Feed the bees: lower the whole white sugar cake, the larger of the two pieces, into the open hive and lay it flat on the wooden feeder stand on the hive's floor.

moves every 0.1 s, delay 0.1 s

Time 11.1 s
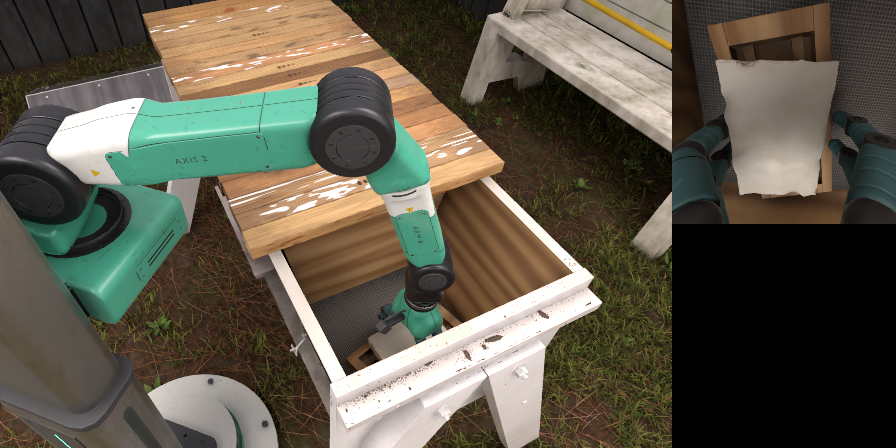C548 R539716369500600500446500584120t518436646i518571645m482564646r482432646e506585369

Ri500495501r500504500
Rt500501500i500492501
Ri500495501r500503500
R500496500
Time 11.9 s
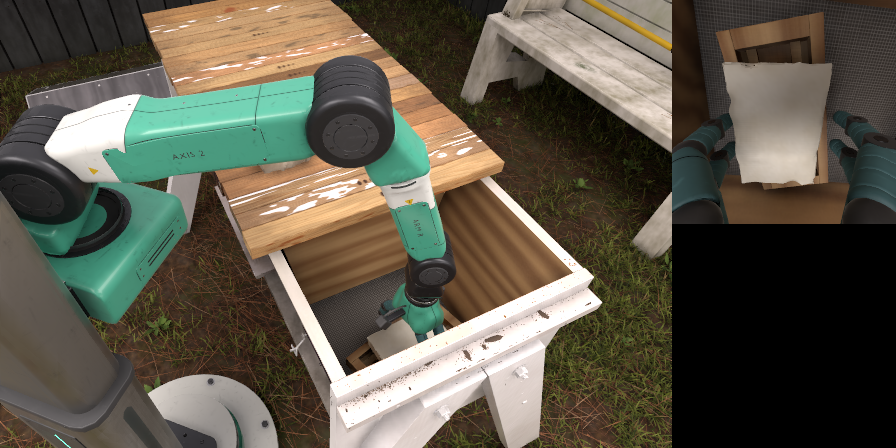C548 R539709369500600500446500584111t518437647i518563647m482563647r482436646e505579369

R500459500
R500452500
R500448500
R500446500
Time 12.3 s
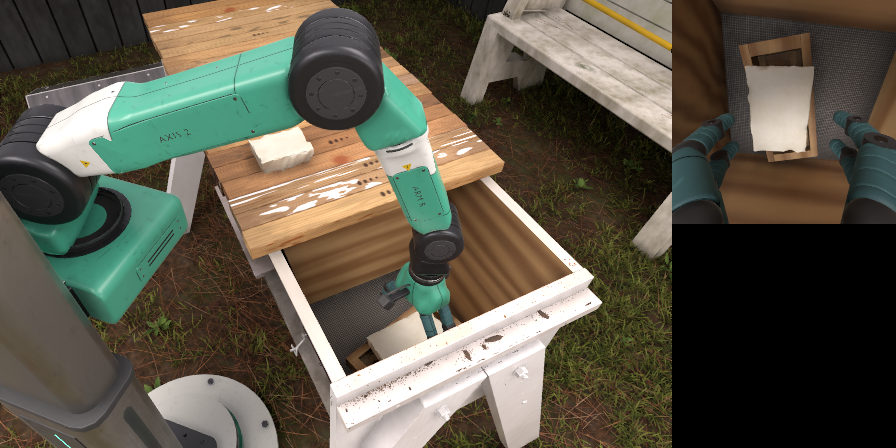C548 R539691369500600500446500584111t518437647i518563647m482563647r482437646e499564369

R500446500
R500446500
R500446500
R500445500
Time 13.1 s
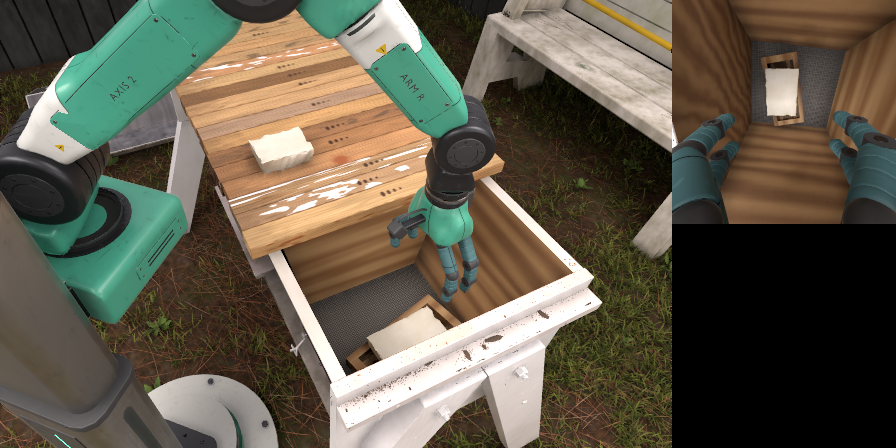C548 R539646369500600500446500584111t518437647i518563647m482563647r482437646e481536369

R500456500
R500466500
R500476500
R500486500
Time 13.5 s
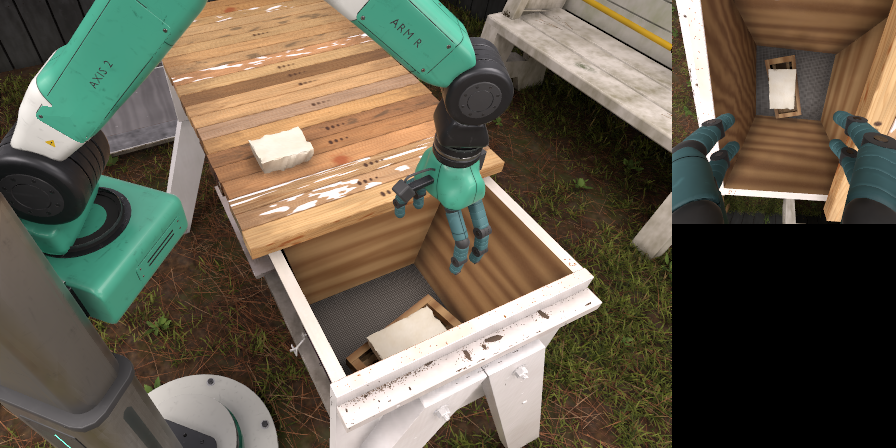C548 R539632369500600500446500584111t518437647i518563647m482563647r482437646e475530369

hold
R500499500
hold
hold
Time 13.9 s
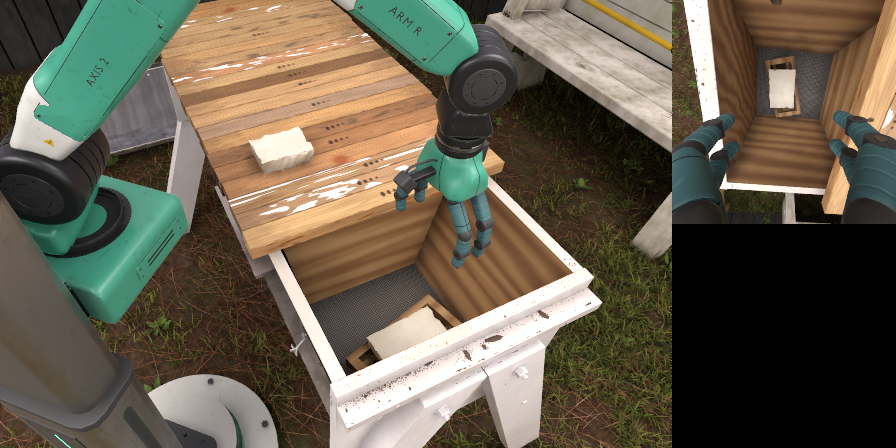C548 R539630369500600500446500584111t518437647i518563647m482563647r482437646e474529369

hold
hold
hold
hold
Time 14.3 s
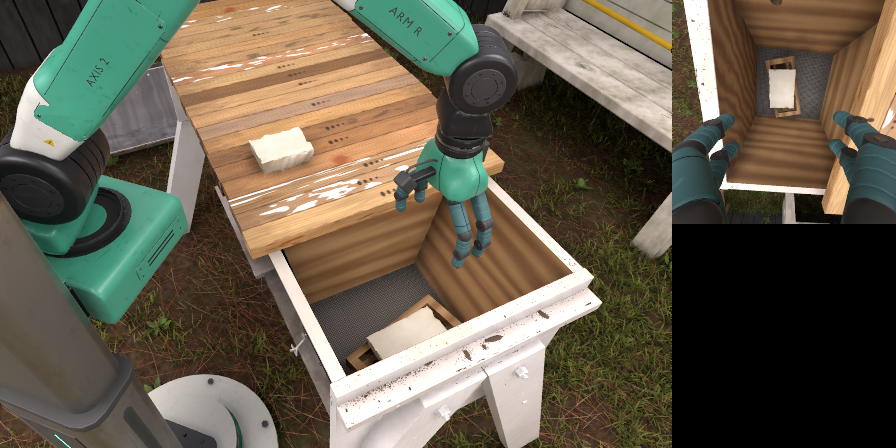C548 R539630369500600500446500584111t518437647i518563647m482563647r482437646e474529369

hold
hold
hold
hold
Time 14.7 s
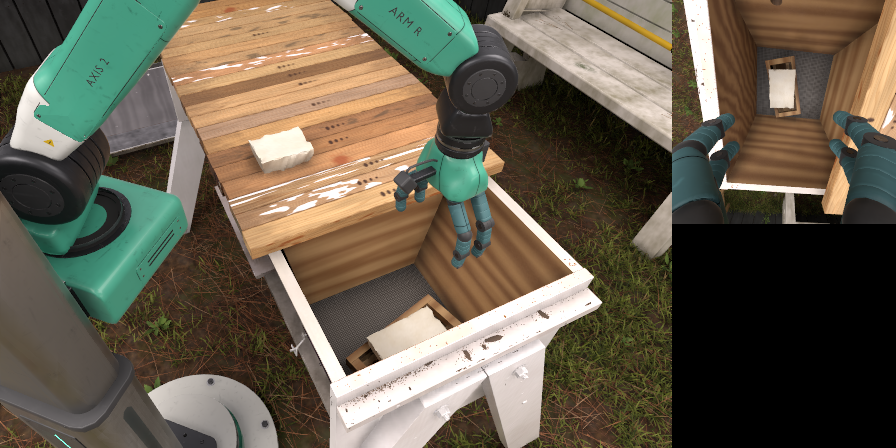C548 R539630369500600500446500584111t518437647i518563647m482563647r482437646e474529369

done
